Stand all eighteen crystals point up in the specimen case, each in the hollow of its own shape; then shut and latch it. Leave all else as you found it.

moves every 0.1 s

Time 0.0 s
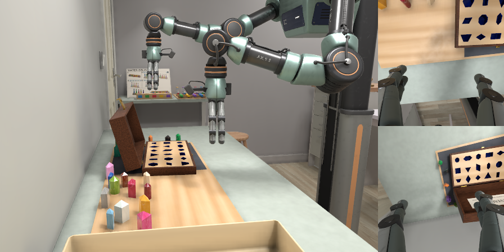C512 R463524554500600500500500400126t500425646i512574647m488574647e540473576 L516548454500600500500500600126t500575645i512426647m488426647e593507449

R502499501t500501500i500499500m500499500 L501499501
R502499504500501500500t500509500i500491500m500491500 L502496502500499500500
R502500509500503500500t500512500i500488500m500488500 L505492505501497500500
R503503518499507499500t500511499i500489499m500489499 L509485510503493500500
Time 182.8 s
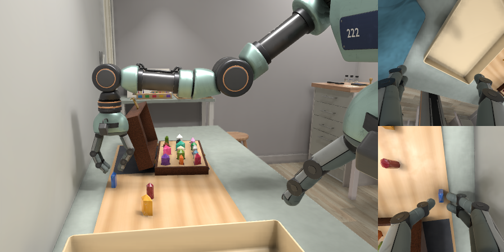C512 R447570444500600500400500494021t500480646i512518647m488518647e526510451 L539539312496597526436478574126t500575645i512426647m488426647e612512277

R501516501
R501514501
R501509501
R501504501
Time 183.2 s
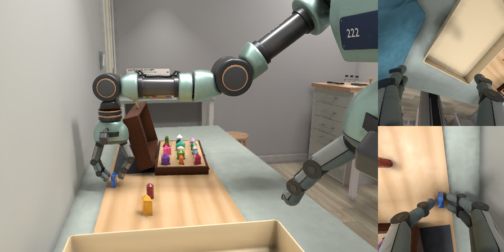C512 R447575444500600500400500494021t500480646i512518647m488518647e526510451 L539539312496597526436478574126t500575645i512426647m488426647e612512276

hold
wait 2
Rt500505500i500495500m500495500
hold
Rt500505500i500495500m500495500
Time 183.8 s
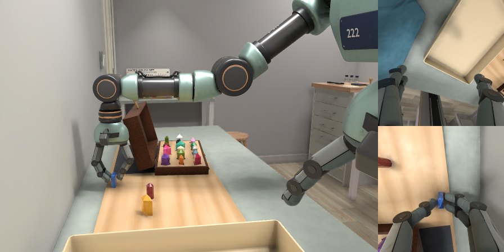C512 R447576444500600500400500494013t500484646i512515647m488515647e526510451 L539539312496597526436478574126t500575645i512426647m488426647e612512277

Rt500505500i500495500m500495500
Rt500505500i500495500m500495500
Rt500503500i500494500m500494500
Rt500503499i500498499m500498499
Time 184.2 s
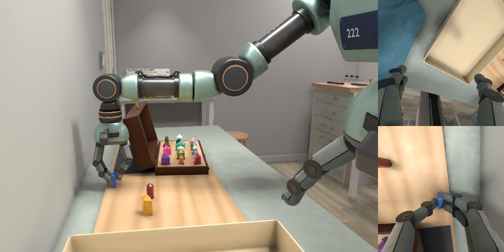C512 R447575444500600500400500494008t500486646i512511648m488511648e526510451 L539539312496597526436478574126t500575645i512426647m488426647e612512276

Rt500507497i500496498m500496498
Rt500511495i500493496m500493496
hold
R502496500t500511496i500492497m500491497
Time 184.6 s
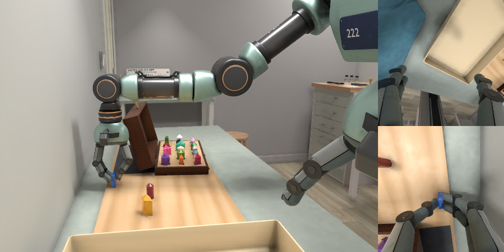C512 R447576444500600500400500494006t500488645i512511647m488511647e526510451 L539539312496597526436478574126t500575645i512426647m488426647e612512276

R502490500t500510496
R502480500
R502470501500499500500
R505466502500496500500
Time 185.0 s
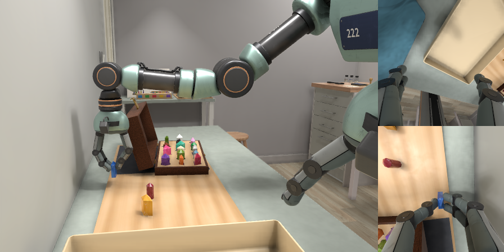C512 R447566444500600500400500493006t500488646i512511647m488511647e527511452 L539539312496597526436478574126t500575645i512426647m488426647e612512276

R509469503499492501500
R513476505499488501500
R516485507499484501500
R519492508500482501500
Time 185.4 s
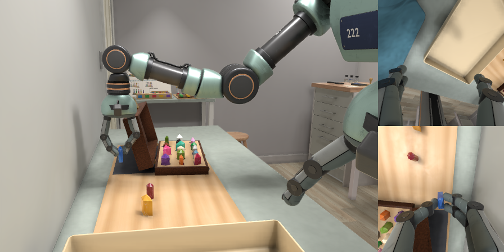C512 R453558446498600499404498474006t500488646i512511647m488511647e531515455 L539539312496597526436478574126t500575645i512426647m488426647e612512276

R520496509500481502500
R520498509499481502500
R520499509499481502500
R519499509500481502500
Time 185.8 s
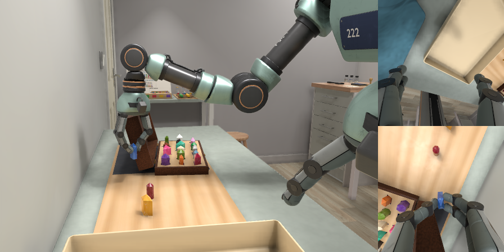C512 R460557449495600497413495451006t500488646i512511647m488511647e539521460 L539539312496597526436478574126t500575645i512426647m488426647e612512277

R519499509500481502500
R520499510500481502500
R520499511500481502500
R519499513501481501500
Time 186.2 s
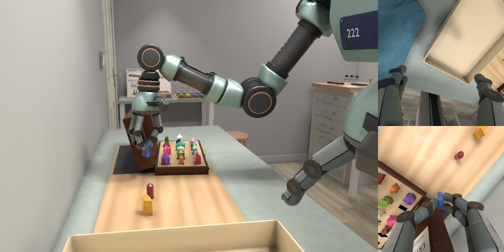C512 R468557453493600496431492428006t500488646i512511647m488511647e546526467 L539539312496597526436478574126t500575645i512426647m488426647e612513277

R518499514501481501500
R516499516501481501500
R515499518501481501500
R513499520502482500500
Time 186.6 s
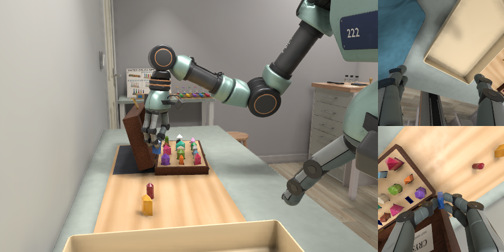C512 R475557461492600496457493410006t500488646i512511647m488511647e552527476 L539539312496597526436478574126t500575645i512426647m488426647e612513277

R511499524502481499500
R508499526502481498500
R506499529502481498500
R505502530502482498500
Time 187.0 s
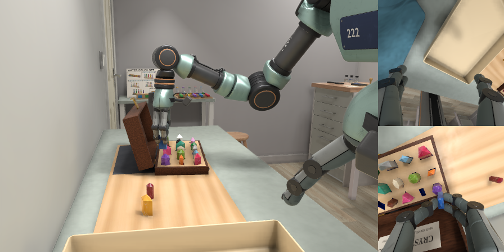C512 R478557470495600497480496402006t500488646i512511647m488511647e555523487 L539539312496597526436478574126t500575645i512426647m488426647e612513277

R503504532502483497500
R502509529502485497500
R502515523502488498500
R502518513501493499500
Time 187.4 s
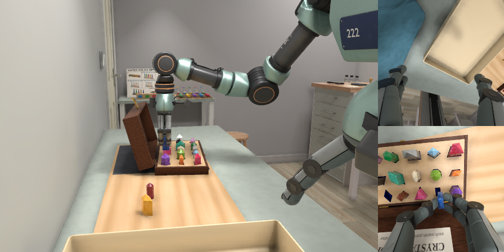C512 R479562483500600499504499400006t500488646i512511647m488511647e556520494 L539539313496597526436478574126t500575645i512426647m488426647e612513277

R502516507501496500500
R501510503
R501504501
hold
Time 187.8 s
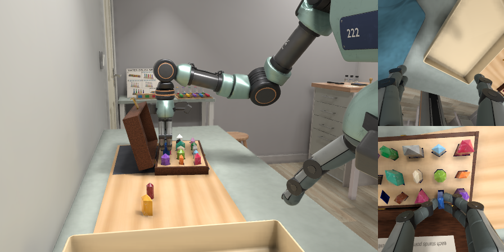C512 R479566484500600500506500400006t500488646i512511647m488511647e557521494 L539539313496597526436478574126t500575645i512426647m488426647e612513277

hold
hold
R500502500498502501500
R500505500497503501500
R500505500498502501500
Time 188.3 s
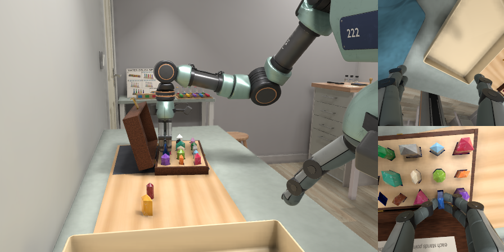C512 R479568484499600498504498400006t500488646i512511647m488511647e558521494 L539539313496597526436478574126t500575645i512426647m488426647e612513277

R500505500
R501506500
R501507500
R501507500
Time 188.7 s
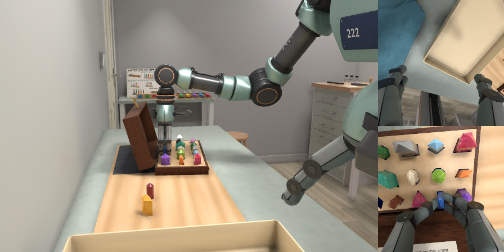C512 R479570484499600497503497400006t500488646i512511647m488511647e558521494 L539539313496597526436478574126t500575645i512426647m488426647e612513277

R501506500
R501504500
hold
hold
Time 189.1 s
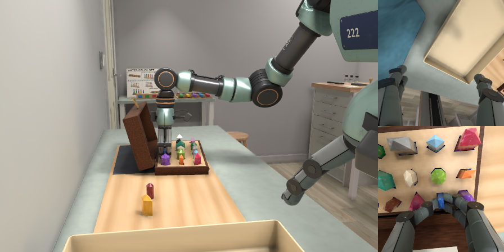C512 R479573484499600497503497400006t500488646i512511647m488511647e558522493 L539539313496597526436478574126t500575645i512426647m488426647e612513277

hold
R501499500t500505498i500496499m500495498
R501500500t500499500i500499500m500499500
R501499500t500498500i500501500m500502500
R501497500t500498500i500503500m500503500
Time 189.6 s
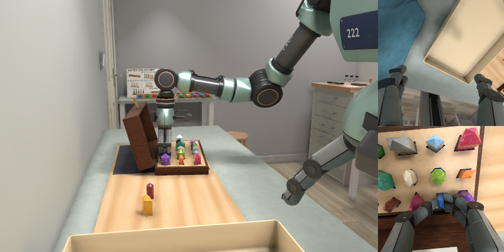C512 R479573484499600497503497400009t500486646i512512647m488512647e559522493 L539539313496597526436478574126t500575645i512426647m488426647e612513277

R501493501t500497500i500504500m500504500
R501488500t500496500i500505500m500505500
R501480498t500497500
R501475494m500502500
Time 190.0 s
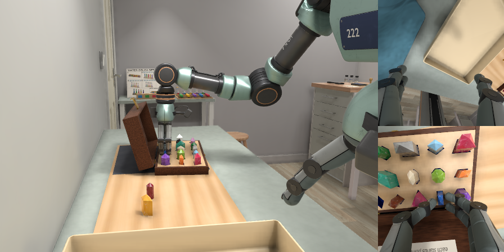C512 R479568484499600497503497400017t500482646i512516647m488517647e558521494 L539539313496597526436478574126t500575645i512426647m488426647e612513277

R500479485
R500486476499501501500m500500499
R499494464
R497497453499501501500
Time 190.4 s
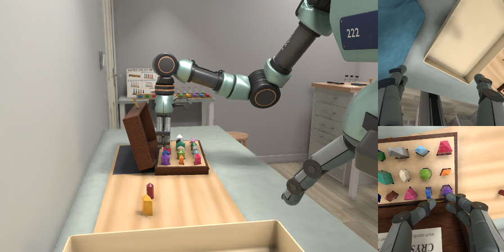C512 R478562474498600496502497400018t500482646i512517647m488517647e556523489 L539539313496597526436478574126t500575645i512426647m488426647e612513277

R494498447499502502500
R492499447
R491500446500502501500
R490500446500502501500
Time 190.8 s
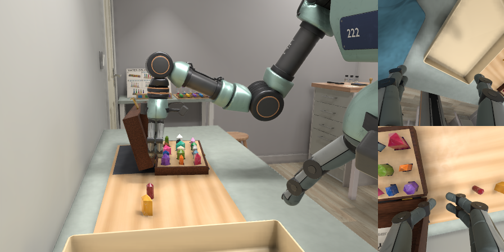C512 R475562451496600496500496400019t500482646i512517647m488517646e552529466 L539539312496597526436478574126t500575645i512426647m488426647e612513277

R491500447500502500500
R492499446500502499500
R495499446501502498500
R498500446501502496500
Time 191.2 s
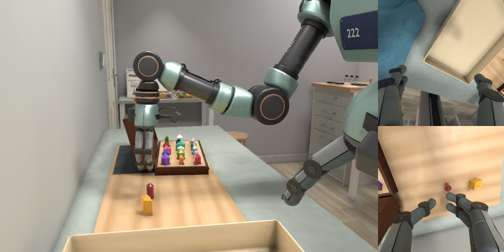C512 R471562428497600497497497400019t500482646i512517647m488517646e548527444 L539539312496597526436478574126t500575645i512426647m488426647e612513277

R503500449501502493500
R508500456501503491500
R510503468501502491500
R510507480501501493500
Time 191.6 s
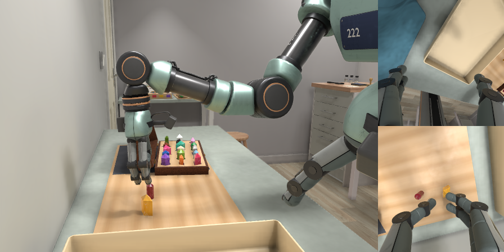C512 R473562410507600498493499400019t500482646i512517647m488517646e544521429 L539539312496597526436478574126t500575645i512426647m488426647e612513277

R507510490500501495500
R504511496
R502507500
hold
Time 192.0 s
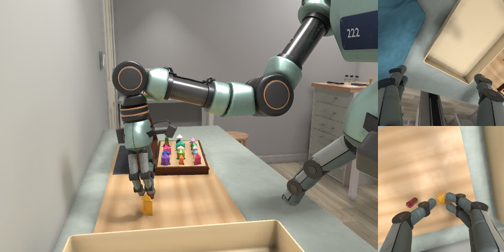C512 R475567406514599499492500400019t500482646i512517647m488517646e544520428 L539539312496597526436478574126t500575645i512426647m488426647e612513277

R501499501500500500500
hold
Rt500496499i500503499m500504500
Ri500504499
Rt500497500i500503500
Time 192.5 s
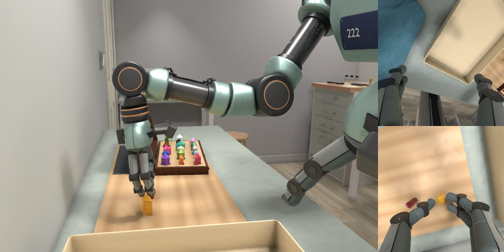C512 R475567406514599499492500400023t500479645i512519646m488520646e544520428 L539539312496597526436478574126t500575645i512426647m488426647e612513277

hold
hold
R500503502500499500500
R500507502
R500513502
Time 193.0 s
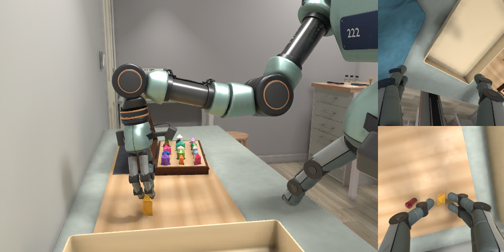C512 R475568406514599499493500400026t500478646i512521647m488521646e543520428 L539539312496597526436478574126t500575645i512426647m488426647e612513277

R501517502
R501515501
R501510501
hold
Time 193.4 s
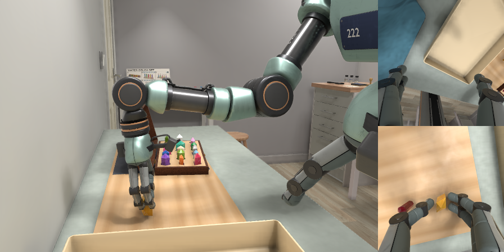C512 R475575406514599499493500400026t500478646i512521647m488521646e544521429 L539539312496597526436478574126t500575645i512426647m488426647e612513277

R501501501
hold
hold
Rt500505500i500495500m500496500
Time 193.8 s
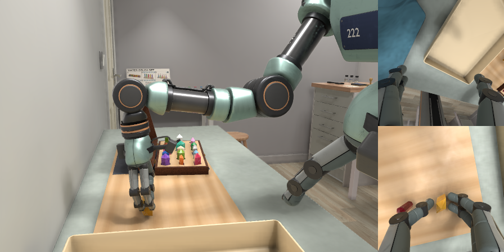C512 R475575406514599499493500400026t500478646i512521647m488521646e544521429 L539539312496597526436478574126t500575645i512426647m488426647e612513277

hold
Rt500505500i500494500m500495500
Rt500505500i500494500m500495500
Rt500505500i500494500m500495500
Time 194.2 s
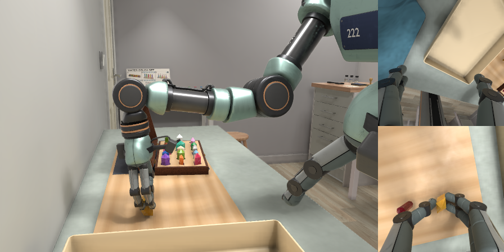C512 R475575406514599499493500400015t500483646i512515647m488516647e544521429 L539539312496597526436478574126t500575645i512426647m488426647e612513277

Rt500501499i500498499m500499500
Rt500505498i500496498m500498499
Rt500509496i500493497m500495498
R501498501t500511496i500492497m500493497
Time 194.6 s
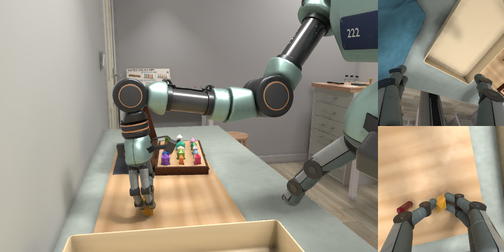C512 R475575406514599499493500400014t500484645i512515647m488516647e544521429 L539539312496597526436478574126t500575645i512426647m488426647e612513277

R501493501
R500486501i500491497m500493497
R499474502t500508497i500492497m500494498
R499465503499499501500t500507498i500494498m500495499
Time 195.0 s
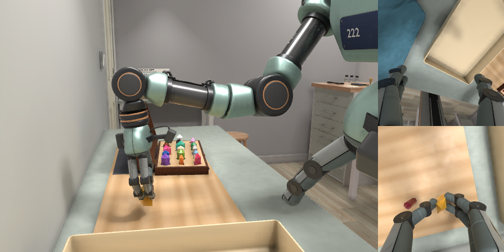C512 R475568406514599499493500400013t500484645i512515647m488515646e543521428 L539539312496597526436478574126t500575645i512426647m488426647e612513277

R496465505499498504500
R492472509498497506500t500507497
R487482518497496510500m500495498
R485489528496494513500
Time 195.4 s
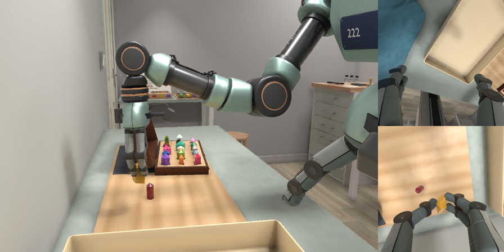C512 R470558411502600496498496400014t500484645i512515647m488515647e543521430 L539539312496597526436477574126t500575645i512426647m488426647e612513277

R490495538496493512500
R495497547497492510500
R504498552498491507500
R511498555499491504500
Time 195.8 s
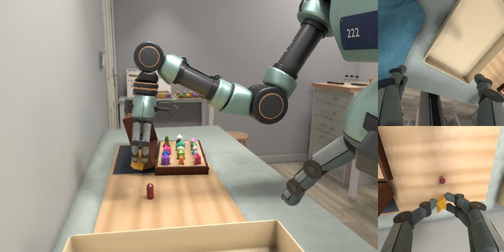C512 R469556431490599491512493401014t500484645i512515647m488515646e547527446 L539539312496597526436477574126t500575645i512426647m488426647e612512277

R516499556500491501500
R518499555500491499500
R519499554501492497500
R517498554502492496500
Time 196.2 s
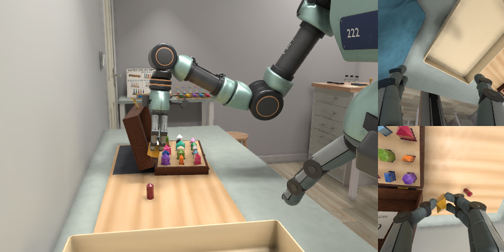C512 R475556451492599491523493403014t500484645i512515647m488515646e552528471 L539539312496597526436478574126t500575645i512426647m488426647e612512277

R513498554503491495500
R510498556503491494500
R505498556504491494500
R500498557504490494500
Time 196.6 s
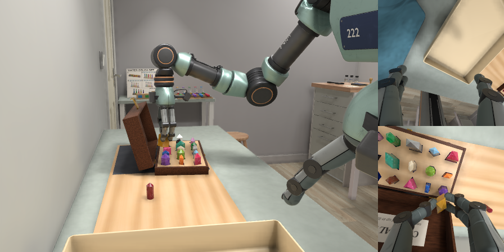C512 R480556475501600495535495406014t500484645i512515647m488515646e554521491 L539539313496597526436478574126t500575645i512426647m488426647e612513277

R497499556505490494500
R496500556505490495500
R497501556505490496500t500509497i500493498m500494498
R498501554504490497500t500508498
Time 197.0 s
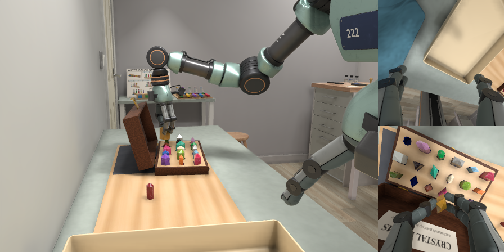C512 R478556499509600502548497412014t500484645i512515647m488515646e551512500 L539539313496597526436478574126t500575645i512426647m488426647e612513277

R499503552504491498500t500507498i500494498m500495498
R500506544504492499500i500493497m500494498
R501513532503494499500t500509496
R501518521502496499500t500508497
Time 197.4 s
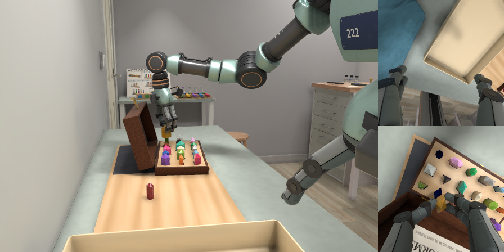C512 R478561519512599508558499419013t500485646i512515647m488515646e550508504 L539539313496597526436478574126t500575645i512426647m488426647e612513277

R500517510
R501514505t500507497i500494498
R501507501
Rm500495498
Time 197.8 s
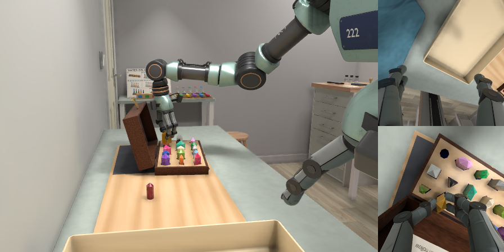C512 R477566521512599508559500419014t500484645i512515647m488515646e549509502 L539539313496597526436478574126t500575645i512426647m488426647e612513277

hold
hold
R501502500498504502500
R501505500497509502500
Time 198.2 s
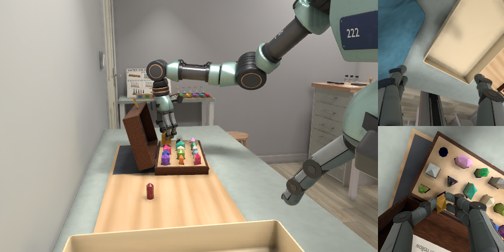C512 R477567521511599506556499417014t500484645i512515647m488516646e549509503 L539539313496597526436478574126t500575645i512426647m488426647e612513277

R502505500497507501500
R501504499
R501506500
R501507500
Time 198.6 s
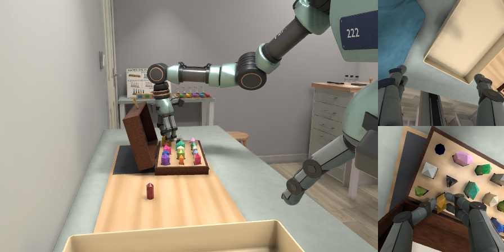C512 R478570521511599504552498415014t500484645i512515647m488516646e549509503 L539539313496597526436478574126t500575645i512426647m488426647e612513277

R501506500
R501506499
hold
hold
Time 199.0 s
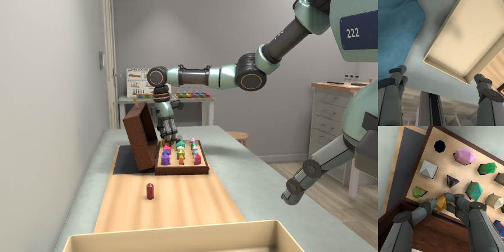C512 R477572521511599504552498415014t500484645i512515647m488516646e549510502 L539539313496597526436478574126t500575645i512426647m488426647e612513277

R501499500
hold
Rt500505499i500495499m500496499
Rt500502500i500498500m500499500
R501500500t500499500i500501500m500501500
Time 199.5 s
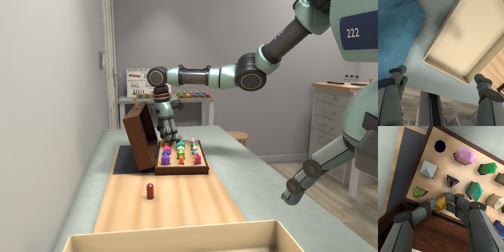C512 R477572521511599504553498415015t500484646i512515647m488516647e549510502 L539539313496597526436478574126t500575645i512426647m488426647e612513277

R501499500t500498500i500502500m500502500
R501497500t500497499i500503499m500503499
R501493500t500496500i500504500m500504500
R501487499t500497500i500504500m500502500
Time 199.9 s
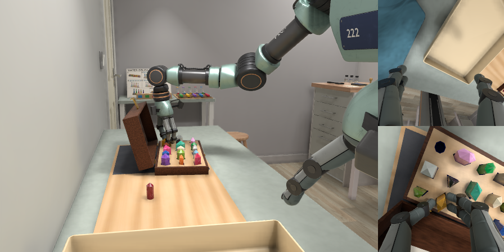C512 R477571521511599504553498415022t500480646i512519647m488519646e549509502 L539539313496597526436478574126t500575645i512426647m488426647e612513277

R501480497500501501500t500498500m500501500
R501476493500502501500m500501500
R501480484500504501500
R500488473499506501500
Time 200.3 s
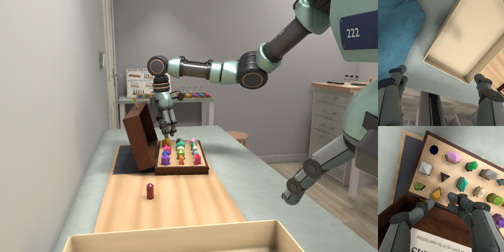C512 R477563518509599504550499413025t500479646i512521647m488520646e551508504 L539539313496597526436478574126t500575645i512426647m488426647e612513277

R499494461499509502500
R499496452499511502500
R500497445499513502500
R500497444498513503500
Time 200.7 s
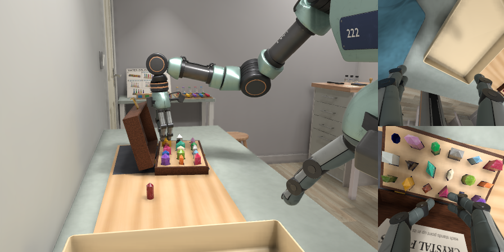C512 R476561495506600501534499406025t500479646i512521647m488520646e551514498 L539539313496597526436478574126t500575645i512426647m488426647e612513277

R501498444497514503500
R503498445497514503500
R503499445497515503500
R503500443497516503500
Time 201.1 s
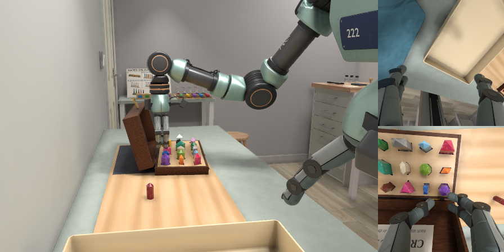C512 R477561471501600496513496401025t500479646i512521647m488520646e552522487 L539539313496597526436478574126t500575645i512426647m488426647e612513277

R502501444497517503500
R500501445496517503500
R498501445496518502500
R496500445496519501500
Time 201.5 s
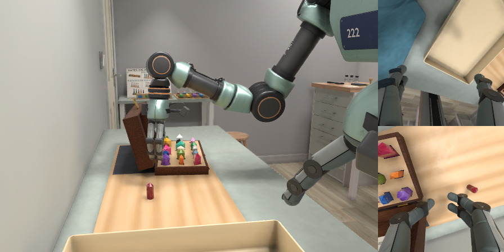C512 R476562447496600492487491401025t500479646i512521647m488520646e553529468 L539539312496597526436478574126t500575645i512426647m488426647e612513277

R496499448496518500500
R496500454496516499500
R497504464497512499500
R498508476498508500500
